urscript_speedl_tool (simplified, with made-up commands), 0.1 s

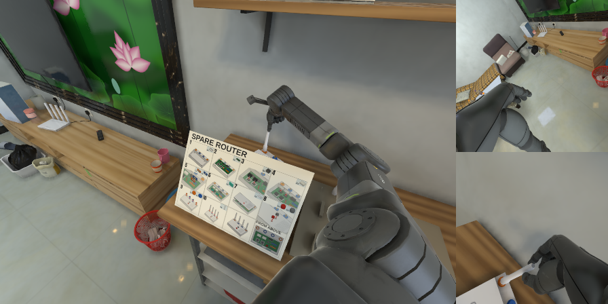R 194 459 698, 1 100 7, 25 -7 96, 5, tips 17 33 125, 15 62 126, 7 44 73, -10 41 66, -21 40 59. L -510 213 -122, 0 100 0, 76 0 -65, 96, tips 15 12 123, 21 -106 124, 4 -106 125, -13 -107 122, -28 -104 102. Base. Head -39 40. Camera 638, 1 66 75, 100 -1 0

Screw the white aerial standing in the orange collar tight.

right: speedl(in_tool([0.000, 0.000, 0.000, 0.00, 0.00, 0.00]), a=5)
right: rq_move(242)
right: set_thumb([-0.045, 0.024, 0.000])
right: set_index([0.047, -0.021, -0.001])
right: set_middle([0.000, 0.000, 0.000])
right: set_ring([0.000, 0.000, 0.000])
right: set_little([0.000, 0.000, 0.000])
left: speedl(in_tool([0.000, 0.000, 0.000, 0.00, 0.00, 0.00]), a=5)
left: rq_move(0)
left: set_thumb([0.000, 0.000, 0.000])
left: set_index([0.000, 0.000, 0.000])
left: set_middle([0.000, 0.000, 0.000])
left: set_ring([0.000, 0.000, 0.000])
left: set_little([0.000, 0.000, 0.000])
set_base([0.000, 0.000, 0.00])
set_head([0.00, 0.00])
